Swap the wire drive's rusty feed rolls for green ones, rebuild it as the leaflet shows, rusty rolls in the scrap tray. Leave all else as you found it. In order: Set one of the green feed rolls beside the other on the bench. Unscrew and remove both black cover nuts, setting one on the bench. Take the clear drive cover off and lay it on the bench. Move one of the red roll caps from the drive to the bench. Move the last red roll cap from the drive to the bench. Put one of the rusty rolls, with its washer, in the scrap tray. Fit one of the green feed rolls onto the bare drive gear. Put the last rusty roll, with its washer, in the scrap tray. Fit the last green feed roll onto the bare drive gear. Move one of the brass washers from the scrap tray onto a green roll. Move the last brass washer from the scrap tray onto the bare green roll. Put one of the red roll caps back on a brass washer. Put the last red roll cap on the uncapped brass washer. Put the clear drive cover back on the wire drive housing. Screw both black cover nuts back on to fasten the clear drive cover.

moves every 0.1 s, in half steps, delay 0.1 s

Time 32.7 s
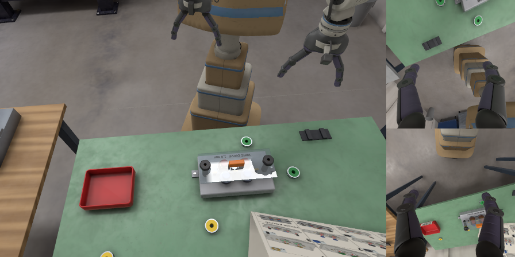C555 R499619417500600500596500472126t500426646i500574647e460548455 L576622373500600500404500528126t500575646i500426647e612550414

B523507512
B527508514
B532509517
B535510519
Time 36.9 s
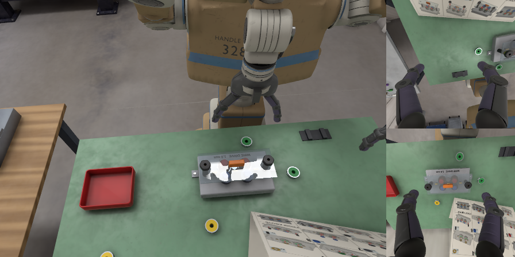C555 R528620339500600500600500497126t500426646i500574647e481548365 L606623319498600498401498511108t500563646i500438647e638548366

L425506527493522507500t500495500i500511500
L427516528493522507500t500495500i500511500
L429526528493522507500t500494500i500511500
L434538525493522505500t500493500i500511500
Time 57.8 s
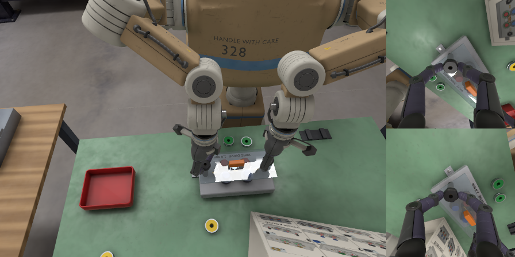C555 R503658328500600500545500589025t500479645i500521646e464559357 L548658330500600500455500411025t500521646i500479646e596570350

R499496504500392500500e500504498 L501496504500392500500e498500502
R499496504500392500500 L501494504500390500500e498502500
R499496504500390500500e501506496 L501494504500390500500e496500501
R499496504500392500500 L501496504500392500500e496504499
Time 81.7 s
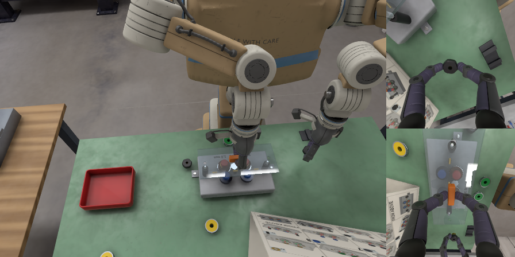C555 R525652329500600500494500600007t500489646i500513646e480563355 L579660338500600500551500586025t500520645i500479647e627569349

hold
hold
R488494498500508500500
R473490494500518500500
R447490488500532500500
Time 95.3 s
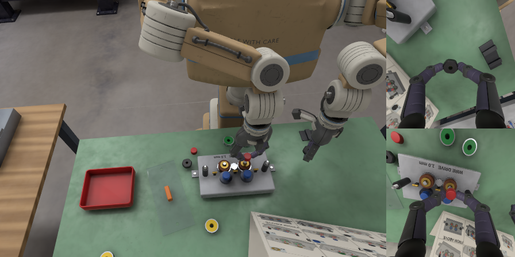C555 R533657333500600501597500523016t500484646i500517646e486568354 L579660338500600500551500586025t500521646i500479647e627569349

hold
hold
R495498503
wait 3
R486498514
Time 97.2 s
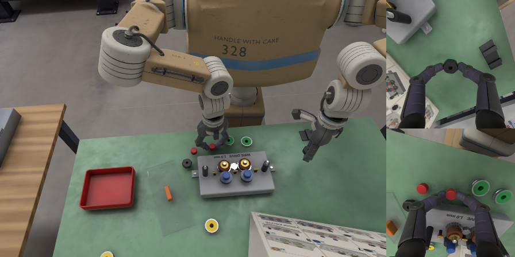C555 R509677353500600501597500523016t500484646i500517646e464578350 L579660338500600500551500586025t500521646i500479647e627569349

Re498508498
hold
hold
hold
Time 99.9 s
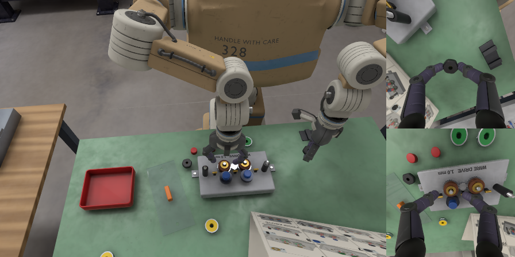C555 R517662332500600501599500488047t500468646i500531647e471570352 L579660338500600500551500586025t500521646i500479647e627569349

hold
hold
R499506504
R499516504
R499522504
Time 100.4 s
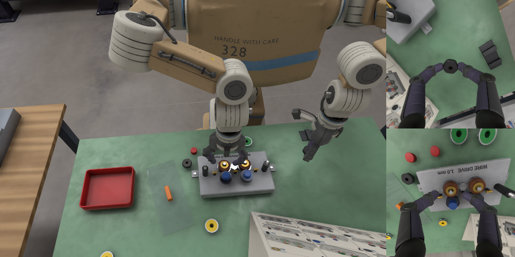C555 R517663332500600500599500488047t500468646i500531647e471571352 L579660338500600500551500586025t500521646i500479647e627569349

R500524502
R500520502
R500514502t500505500i500495500
hold
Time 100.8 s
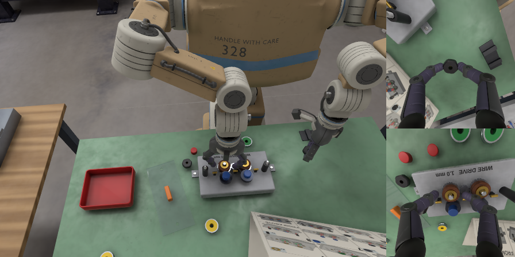C555 R517668332500600500599500488047t500468646i500531647e472575350 L579660338500600500551500586025t500521646i500479647e627569349

R497500504500498500500t500505500i500495500
Rt500506500i500495500
Rt500505500i500495500
R498500502500502500500t500505500i500495500
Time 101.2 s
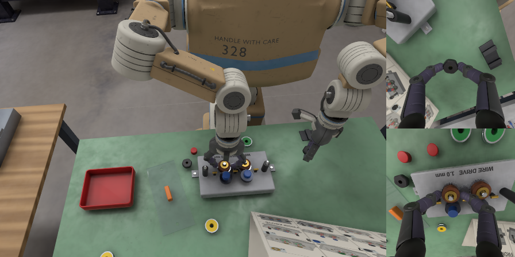C555 R517669333500600500599500489035t500475646i500527647e472575350 L579660338500600500551500586025t500521646i500479647e627569349

Rt500501500i500499500
Rt500505498i500493498
Rt500509497i500487496
R500498502500500502500t500512496i500483495
R500488502
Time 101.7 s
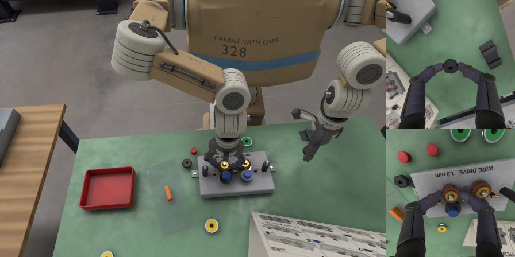C555 R517669332501600500599499489031t500477646i500525646e471575350 L579660338500600500551500586025t500521646i500479647e627569349

R499476504
R499462504
R500456502
R498464502
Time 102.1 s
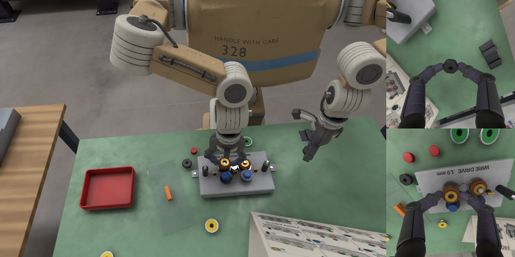C555 R517664332500600500599500489031t500477646i500524646e471573351 L579660338500600500551500586025t500521646i500479647e627569349

R500474502
hold
R500494502
hold
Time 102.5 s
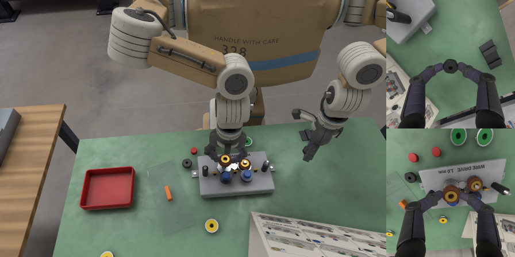C555 R517660332500600500599500489031t500477646i500524646e471569352 L579660338500600500551500586025t500521646i500479647e627569349

hold
R492484501
R482474499500498500500
R453474493
R419478486500496500500e437480515
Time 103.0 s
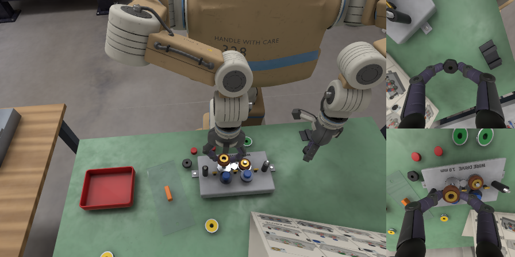C555 R516657332500600500599500489031t500477646i500524646e469568353 L579660338500600500551500586025t500521646i500479647e627569349

R399488483500494500500
R393494482500494500500
R394498480500494500500
R392500480500494500500
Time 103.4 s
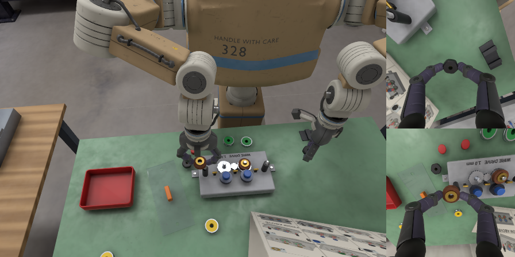C555 R496655328500600500600500493031t500477646i500524646e454565357 L579660338500600500551500586025t500521646i500479647e627569349

R391502482500494502500
R393502482500496502500
R394502480500496502500e458504522
R396504481500494502500e467504519
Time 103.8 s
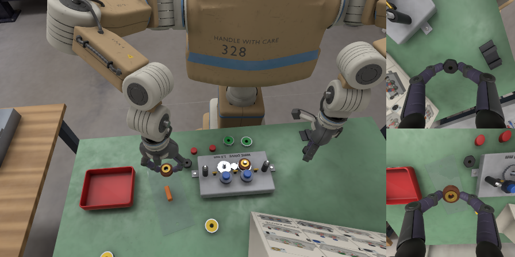C555 R473656323501600500600499497031t500477646i500524646e439567362 L579660338500600500551500586025t500521646i500479647e627569349

R396506481500494502500e471508516
R394510480500494502500e474514512
R396514481500494502500e479524505
R404520482500494502500e482534499
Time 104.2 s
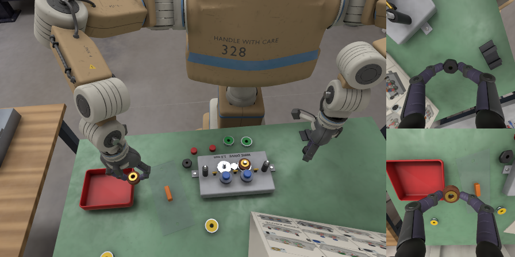C555 R450658319501600501600499501031t500477646i500524646e431569367 L579660338500600500551500586025t500521646i500479647e627569349

R421526486
R441530489498496502500
R464528495e497532490
R486520500
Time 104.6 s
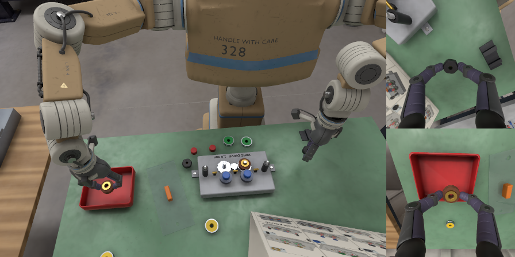C555 R431664315501600501600499505031t500477646i500524646e428575367 L579660338500600500551500586025t500521646i500479647e627569349

R500508502
hold
R504496503
hold
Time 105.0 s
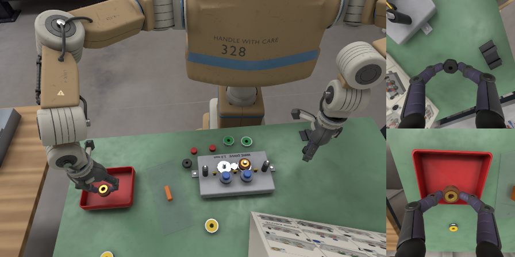C555 R429667315500600500600500505031t500477646i500524646e427578366 L579660338500600500551500586025t500521646i500479647e627569349

hold
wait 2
R506494503
hold
hold
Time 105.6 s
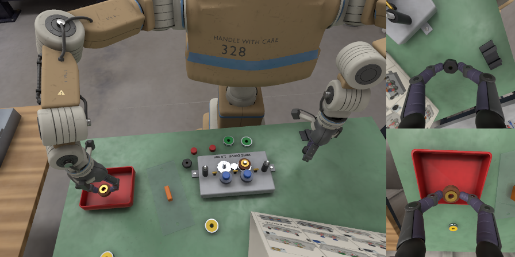C555 R430667314500600500600500505031t500477646i500524646e427578366 L579660338500600500551500586025t500521646i500479647e627569349

hold
R502510502
R502526502
R504536501e504534488
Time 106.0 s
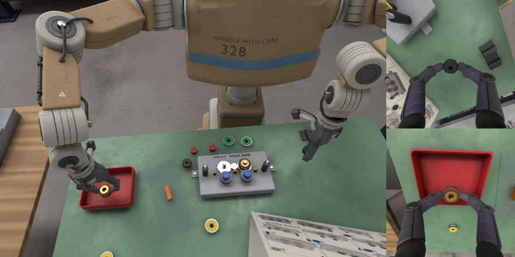C555 R430669314500600500600500505031t500477646i500524646e427579366 L579660338500600500551500586025t500521646i500479647e627569349

R504536501
R502528502
R502516502
hold
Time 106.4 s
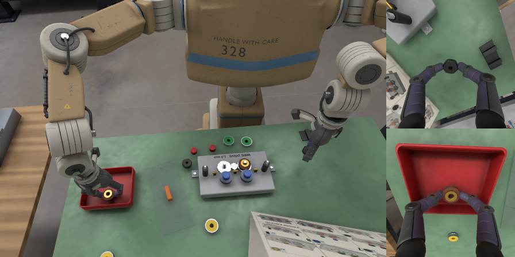C555 R430677314500600501600500505031t500477646i500524646e427584365 L579660338500600500551500586025t500521646i500479647e627569349

hold
R504496503
hold
R501498504500498500500t500509498i500488497
Rt500503499i500496499
Rt500499500i500501500
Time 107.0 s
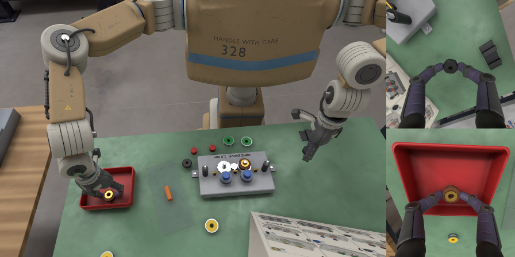C555 R430677314500600500600500506031t500477646i500524646e427585365 L579660338500600500551500586025t500521646i500479647e627569349

Rt500496500i500503500
R502494502t500495500i500505500
R502482502t500491500i500507500
R506470503t500494500
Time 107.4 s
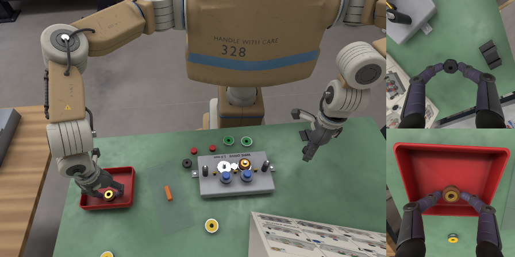C555 R430677314500600500600500506039t500473646i500528646e427585365 L579660338500600500551500586025t500521646i500479647e627569349

R515458508500498500500i500502500
R528454516500494500500
R556460530500488500500
R581474542502484500500
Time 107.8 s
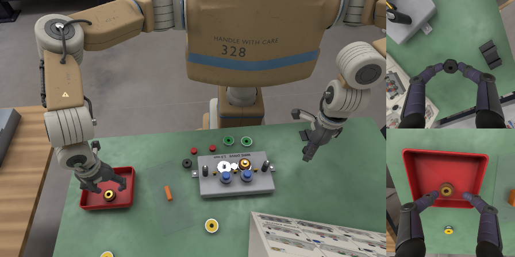C555 R434669316500600500600500509047t500468646i500532646e426581367 L579660338500600500551500586025t500521646i500479647e627569349

R596484548502484500500
R598490549500484500500
R598494551500482498500
R602498551502482498500e527490480
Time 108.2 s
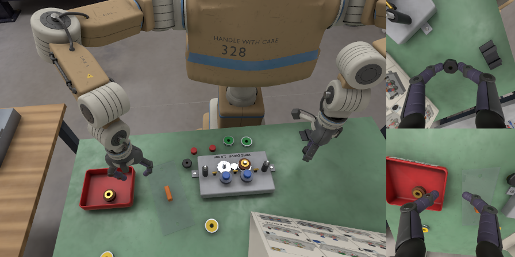C555 R454666326499600499598501522047t500468646i500532646e425578368 L579660338500600500551500586025t500521646i500479647e627569349

R602500551502482498500
R600498549502482498500
R602500551502482498500
R602500551502484498500
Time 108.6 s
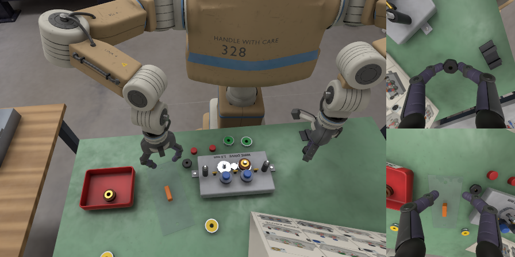C555 R475666336500600500594500535047t500468646i500532646e432576363 L579660338500600500551500586025t500521646i500479647e627569349

R600500551500484498500
R598502551500482498500e578498465
R600504551500482498500e590498467
R598506549502482500500e591498471
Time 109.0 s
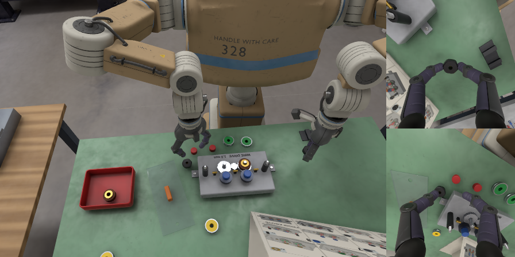C555 R496667347500600500589500546047t500468646i500532646e446575355 L579660338500600500551500586025t500521646i500479647e627569349

R598508549502482498500
R592510548500484498500
R582514544500486498500
R565516536500488500500
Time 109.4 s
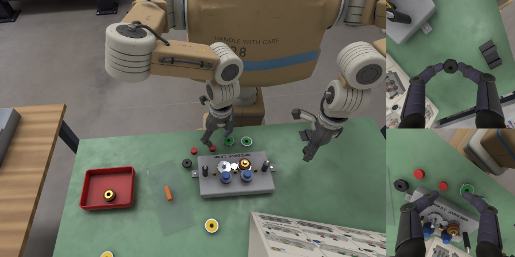C555 R517670357499600500582500557047t500468646i500532646e467576350 L579660338500600500551500586025t500521646i500479647e627569349

R541516522500492498500
R519514511500494498500
R505508505
hold
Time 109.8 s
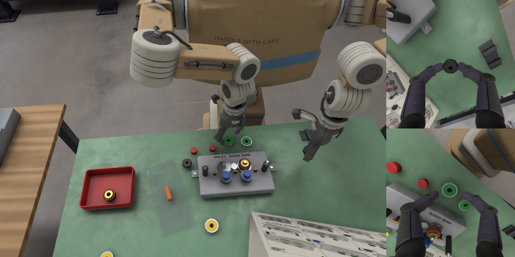C555 R525673361500600501579500562047t500468646i500532646e478579349 L579660338500600500551500586025t500521646i500479647e627569349

hold
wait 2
R496498501
R494500501
hold
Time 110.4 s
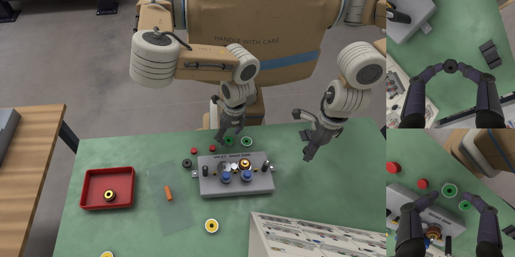C555 R524673361500600501579500562047t500468646i500532646e478580349 L579660338500600500551500586025t500521646i500479647e627569349

hold
hold
R498508502
R496518501
R496520501
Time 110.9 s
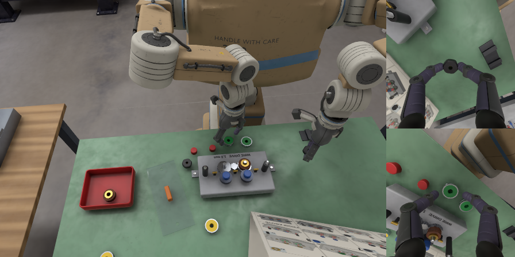C555 R524674360500600501579500562047t500468646i500532646e478581349 L579660338500600500551500586025t500521646i500479647e627569349

R498516502t500505500i500495500
R500508502
Rt500505500i500495500
Rt500505500i500495500
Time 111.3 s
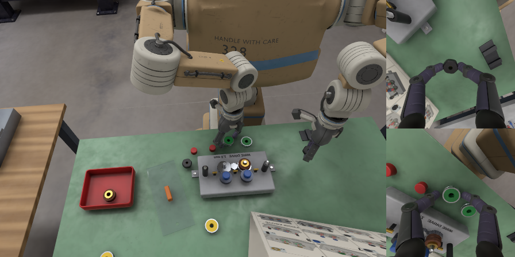C555 R523678360500600501579500562041t500471646i500529646e478584348 L579660338500600500551500586025t500521646i500479647e627569349

Rt500505500i500495500
Rt500505500i500495500
Rt500503499i500496499
Rt500507498i500490497
Rt500510496i500484495
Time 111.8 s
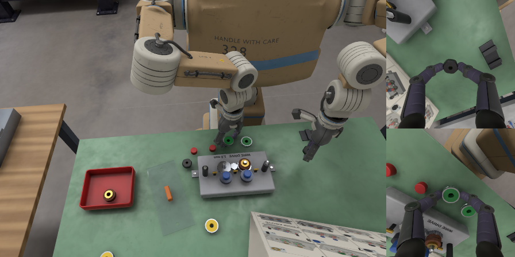C555 R523678360500600501579500562034t500475647i500526647e478583348 L579660338500600500551500586025t500521646i500479647e627569349

R498496502t500506498i500491497
R498480502t500504498i500493498
R500466502t500504499
R500462502
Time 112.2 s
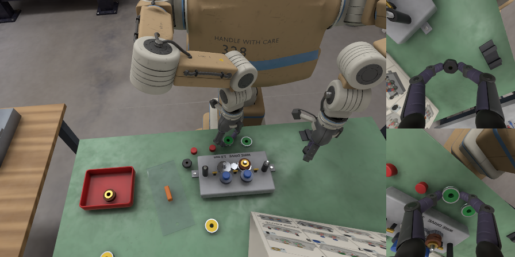C555 R523677360500600501579500562032t500476646i500525646e478583349 L579660338500600500551500586025t500521646i500479647e627569349

R499466504
R500478502t500506498i500491497
Rt500508498i500489497
Rt500509498i500488497
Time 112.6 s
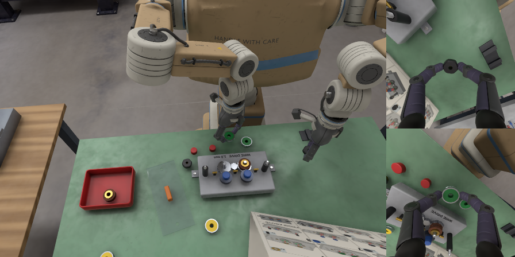C555 R523671360500600501579500562033t500475646i500525646e477578349 L579660338500600500551500586025t500521646i500479647e627569349

Rt500510497i500487496
R500496502t500511496i500485495
R500486502500506500500
R498474500500516500500t500511497i500483495e493478505
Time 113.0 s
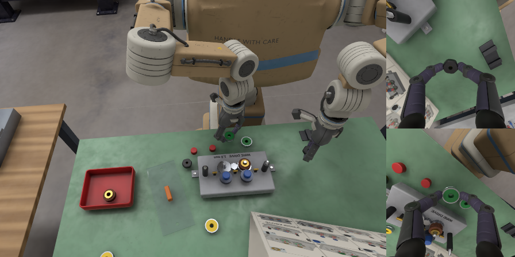C555 R523670360500600501579500561031t500477646i500525646e477578350 L579660338500600500551500586025t500521646i500479647e627569349

R496456487500528500500e490450515
R492442473500540500500e479446517
R487446452500548500500e474466512
R484464433500552500500e475484506
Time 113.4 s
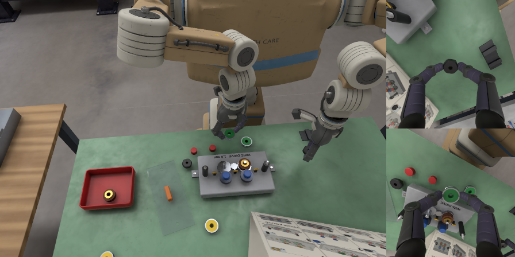C555 R522661356500600501591500541031t500476646i500524646e475570352 L579660338500600500551500586025t500521646i500479647e627569349

R481482420500552500500
R481494422498550500500
R483502435498542502500
R487506450498534502500
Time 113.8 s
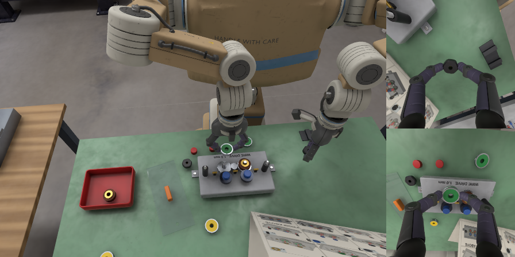C555 R519658339500600501600500504031t500476646i500524646e470568353 L579660338500600500551500586025t500521646i500479647e627569349

R493508467498524500500
R496508483498514500500
R497504495
R498500502498502500500
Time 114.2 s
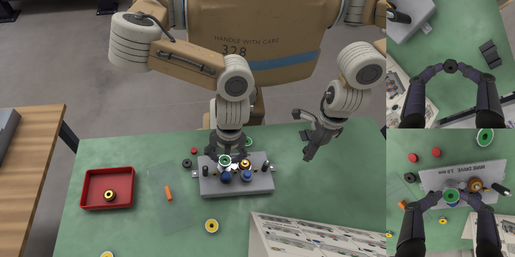C555 R517660332500600501599500489031t500476646i500524646e471571351 L579660338500600500551500586025t500521646i500479647e627569349

hold
R500496502
R500498502
R499504504
R499510506
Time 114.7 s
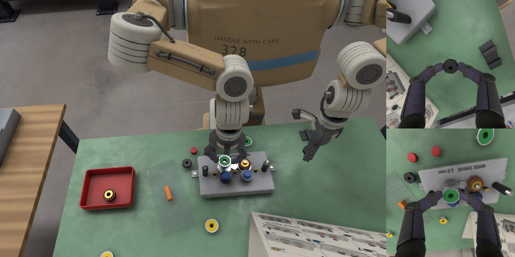C555 R517661332500600500599500488031t500476646i500524646e470571351 L579660338500600500551500586025t500521646i500479647e627569349

R499512506
R499512504
R500516502
R500522502
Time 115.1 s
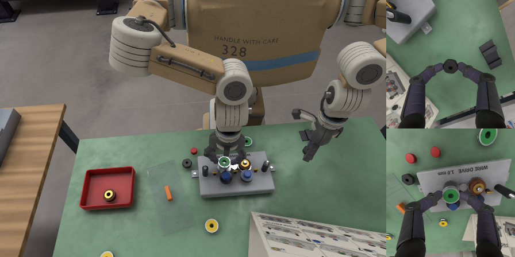C555 R517663333500600500599500488031t500476646i500524646e470573351 L579660338500600500551500586025t500521646i500479647e627569349

R499522504
R499518504
R500508502
R500502502
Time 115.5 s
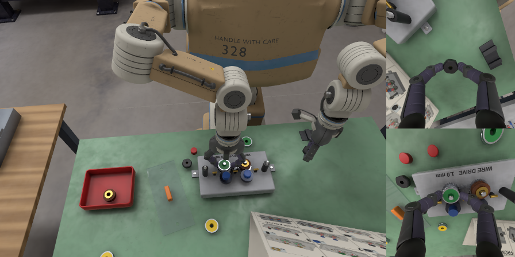C555 R517668333500600500599500488031t500476646i500524646e471577350 L579660338500600500551500586025t500521646i500479647e627569349

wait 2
Rt500506499i500492498
Rt500499500i500499500
Rt500498500i500502500
R497496504t500496500i500504500
R497484504t500493500i500507500
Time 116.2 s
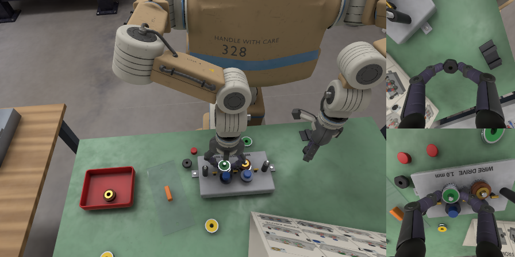C555 R517669333500600500599500488034t500474646i500525646e471577350 L579660338500600500551500586025t500521646i500479647e627569349

R500470502i500507500
R502456502502498500500t500496500i500503500
R508450503500492500500
R532460503500478500500e535472509
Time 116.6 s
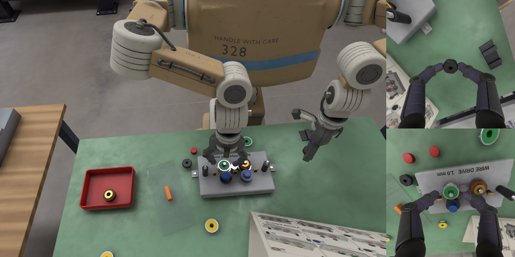C555 R517663333500600500599500489047t500468646i500532646e471574351 L579660338500600500551500586025t500521646i500479647e627569349

R558476504500466500500e561480509
R566494504500464500500
R560510505500466500500
R538516504500476500500
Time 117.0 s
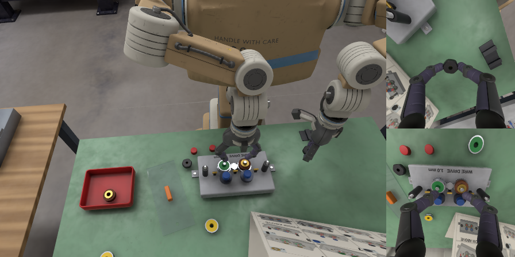C555 R528658333500600500600500510047t500468646i500532646e480570353 L579660338500600500551500586025t500521646i500479647e627569349

R516516502500486500500
R502510502498492500500
hold
hold
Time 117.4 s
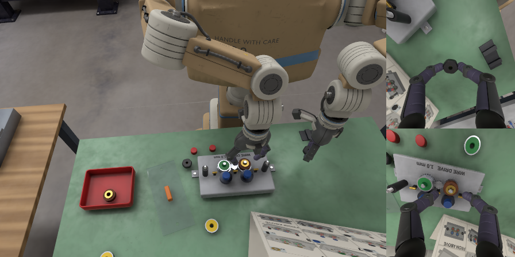C555 R533662333499600500597501523047t500468646i500532646e487572353 L579660338500600500551500586025t500521646i500479647e627569349

hold
R500506502
R500516502
R498522502
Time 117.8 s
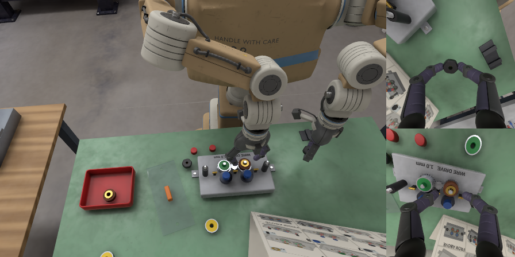C555 R533663333500600500597500523047t500468646i500532646e486572353 L579660338500600500551500586025t500521646i500479647e627569349

R497524504
R497520504
R498512502t500505500i500495500
R499506504
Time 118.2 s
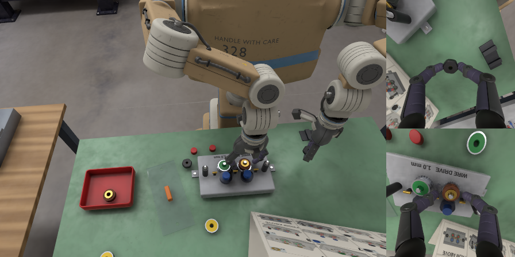C555 R533668333499600500597501523047t500468646i500532646e487575352 L579660338500600500551500586025t500521646i500479647e627569349

Rt500505500i500495500
Rt500506500i500495500
Ri500495500
Rt500506500i500495500
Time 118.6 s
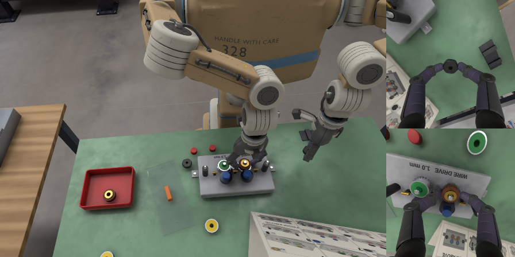C555 R533669333499600500597501523034t500475646i500526646e487576351 L579660338500600500551500586025t500521646i500479647e627569349

Rt500503499i500497499
R498498502t500507497i500491497
Rt500510496i500485495
R498496502t500511496i500483494
R500486502t500511497i500483495
R500476502
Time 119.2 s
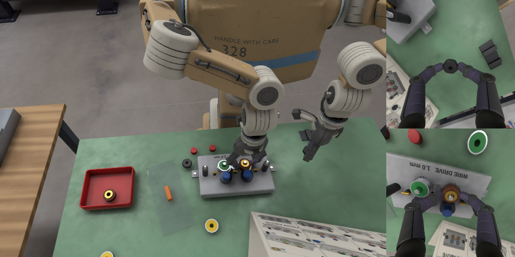C555 R533669333500600500597500523031t500477646i500524646e487576351 L579660338500600500551500586025t500521646i500479647e627569349

R500464502
R498456502
R498462502
R497476504
